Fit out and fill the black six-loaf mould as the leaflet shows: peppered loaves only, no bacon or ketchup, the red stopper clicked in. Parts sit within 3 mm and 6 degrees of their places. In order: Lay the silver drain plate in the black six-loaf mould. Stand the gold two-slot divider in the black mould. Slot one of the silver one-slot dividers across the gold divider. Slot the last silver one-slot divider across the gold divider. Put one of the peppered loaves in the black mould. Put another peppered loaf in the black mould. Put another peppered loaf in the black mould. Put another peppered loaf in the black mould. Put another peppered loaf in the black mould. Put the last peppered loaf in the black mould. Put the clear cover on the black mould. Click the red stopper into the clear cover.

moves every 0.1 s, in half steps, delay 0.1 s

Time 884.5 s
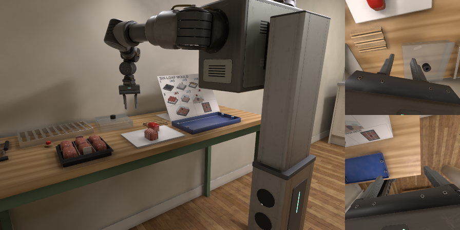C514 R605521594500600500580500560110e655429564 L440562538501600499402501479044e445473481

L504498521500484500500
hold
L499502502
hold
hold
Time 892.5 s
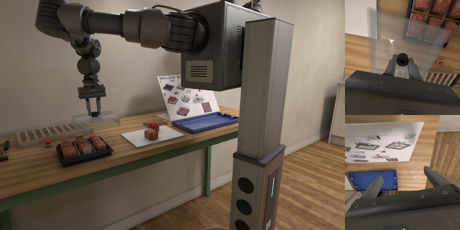C514 R567520615500600500571500570110e621429592 L407558483500600500414500449029e407465429

L475498398500496500500
L491500396
L509504399497496500500
L520508405498496499500
L519512428
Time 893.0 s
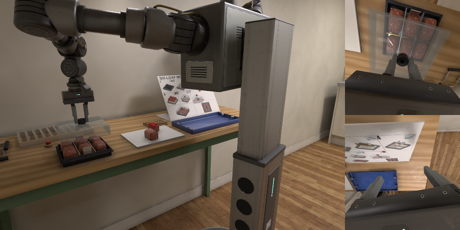C514 R567520615500600500571500570110e621429592 L404559456500600500416500446029e409467403

L516514454500498500500
L509510479
L505504494
hold
hold
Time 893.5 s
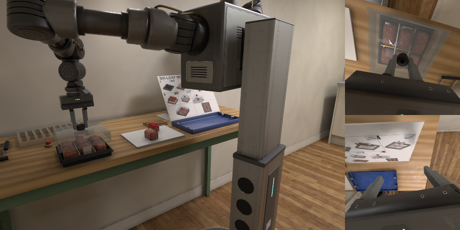C514 R567520615500600500571500570110e621429592 L407561448501600500416500445029e412470392

L500498500
hold
hold
hold
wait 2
L500510497506502499500
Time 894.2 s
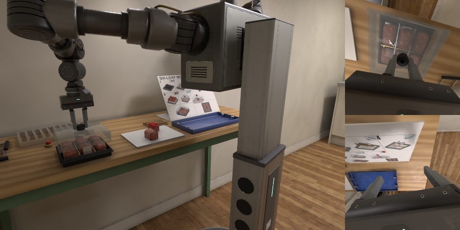C514 R567520616500600500571500570110e621429592 L407561448501600500416500445029e412470392

L499522494508502499500
L499528492508500499500
L499524494506500499500e504508488
L500520497e501502496
L500514500
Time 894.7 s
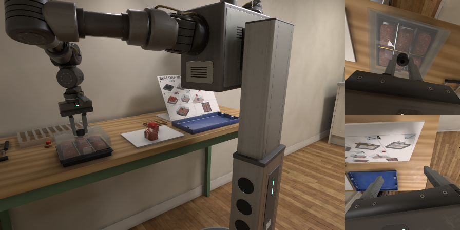C514 R567520615500600500571500570110e621429592 L406567446501600505416504446029e413473388

L502508504
L502502507
L502500507
L502498507
L502502504497500500500
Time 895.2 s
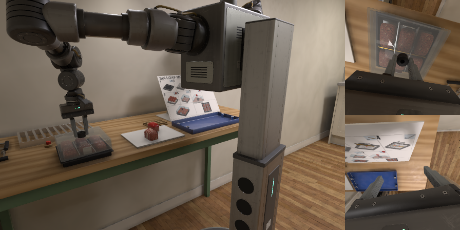C514 R567520615500600500571500570110e621429592 L406569448501600505416504446029e413473390

L500506503494500501500
L502508501492500501500
L500506500
L501504498496500502500
L500502497
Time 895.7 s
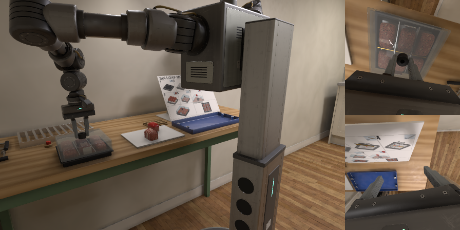C514 R567521616500600500571500570110e621429592 L406570448501600501416501446029e411473394

L501500498
hold
hold
hold
L500500500500500500510
L500500500500500500509
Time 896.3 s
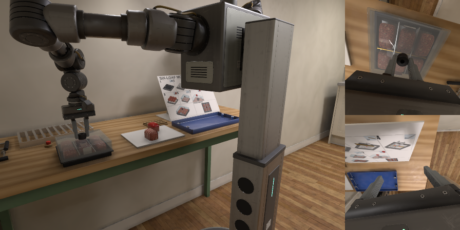C514 R567520616500600500571500570110e621429592 L407571448500600500416500446029e411473395

hold
hold
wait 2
L501488498
L501470498
L481460508
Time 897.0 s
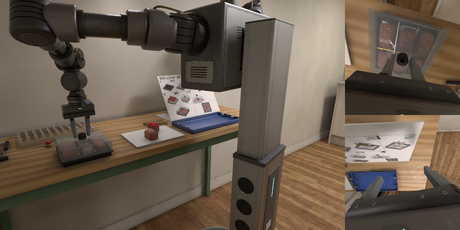C514 R567520615500600500571500570110e621429592 L407568448500600500416500446038e411472394

L448466523
L421480534
L407490539e485486560
L403496540e485490567
L402498542e486492576
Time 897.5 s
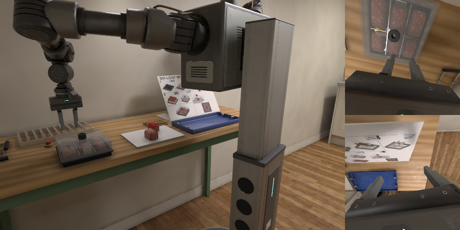C514 R567520616500600500571500570110e621429592 L390563455501600500416500446038e409469401

L406504540
L406506540
L410518538
L418534535
L437544524
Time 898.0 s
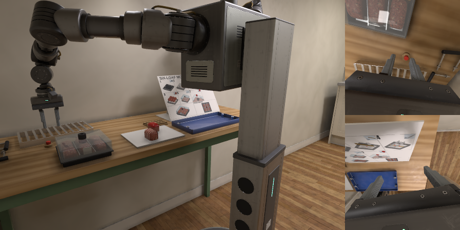C514 R567520615500600500571500570110e621429592 L365566466501600500416501446038e406473428

L462544516
L483534505
hold
L500504497
hold
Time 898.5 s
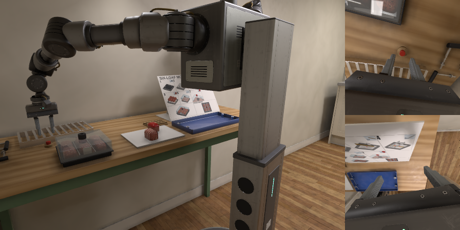C514 R567520615500600500571500570110e621429592 L360573468500600500416500446038e407479436

hold
hold
hold
hold
L500512500500500500496
L500528500
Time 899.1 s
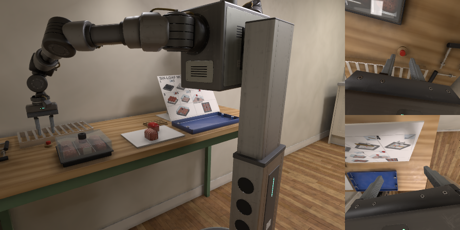C514 R567520615500600500571500570110e621429592 L360573468500600500416500446038e407479436

L499540502
L499544502
L500540500
L501530498
L502514501
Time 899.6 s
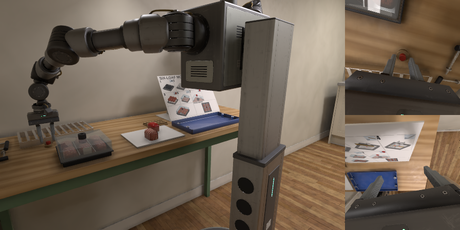C514 R567521616500600500571500570110e621429592 L359582468500600500416500446034e408486439

hold
L500500500
hold
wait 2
L500500500500500500466
hold
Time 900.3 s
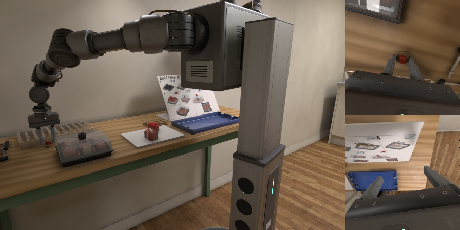C514 R567520615500600500571500570110e621429592 L359584468500600500416500446034e408487439

hold
hold
hold
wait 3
L503476500
L504450498
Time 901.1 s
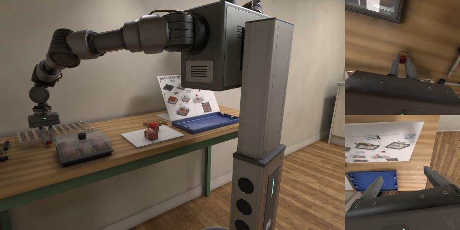C514 R567520615500600500571500570110e621429592 L360584468500600500416500446017e408487439

L513424493
L528412487
L552412477
L572428468
L588454460
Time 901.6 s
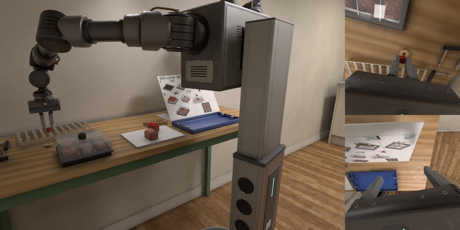C514 R567521616500600500571500570110e621429592 L365567466500600500416500446017e406474426

L598478458
L603494455e514496409
L605500456e516500423
L602504456e516504428
L597504460e516508438
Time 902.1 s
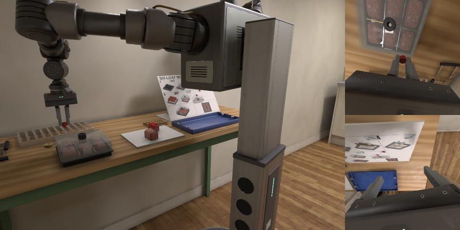C514 R567520615500600500571500570110e621429592 L389560455499600500416499446017e409470402

L578506467e512508456
L554508477e508506471
L528506487
hold
hold
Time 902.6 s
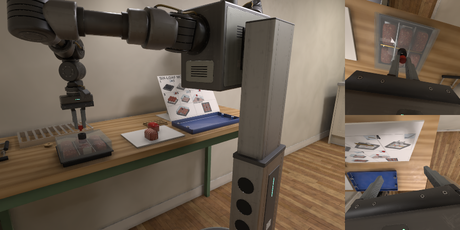C514 R567521615500600500571500570110e621429592 L407561448500600500416500446017e412472392

hold
hold
hold
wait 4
L500508503
L500514503
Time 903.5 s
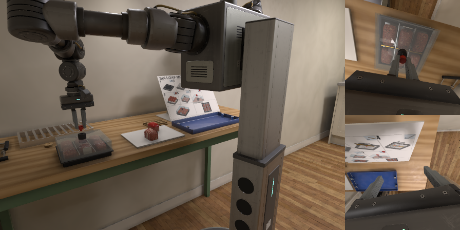C514 R567520615500600500571500570110e621429592 L407561448500600500416500446017e412472392

L499516502
L499512502
L500508500
L502506501
L500508500
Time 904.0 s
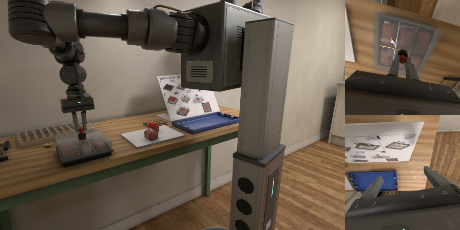C514 R567520615500600500571500570110e621429592 L406565448500600500416500446017e411473393

L500510500
L500512500
L500514500
L500516500
L500518500
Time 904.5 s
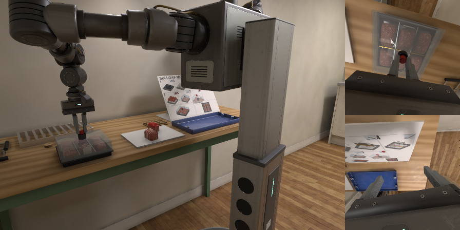C514 R567520615500600500571500570110e621429592 L407566448500600500416500446017e411474393

L500522500
hold
L500522500501500498500
hold
hold
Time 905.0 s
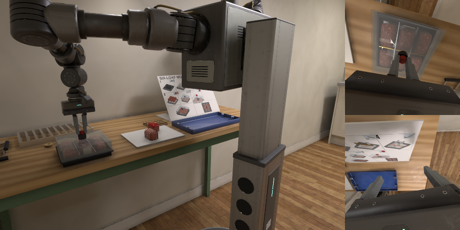C514 R568521615500600500571500570110e621429592 L407567448499600500416499446017e411474393

hold
L500510500
L500500500
L500494500
L500490500
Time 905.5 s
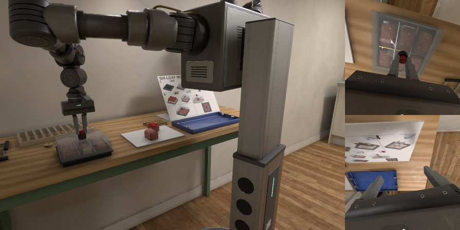C514 R567521615500600500571500570110e621429592 L406567448500600500416500446017e411474393

hold
hold
hold
hold
hold
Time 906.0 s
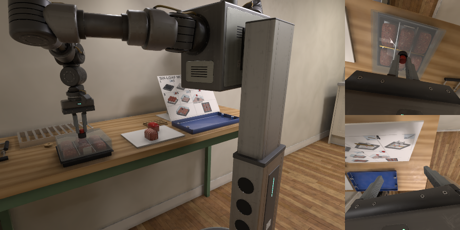C514 R567520615500600500571500570110e621429592 L407566448500600500416500446017e411474393

hold
hold
L502500501
L500504500
L500506500
L500506500
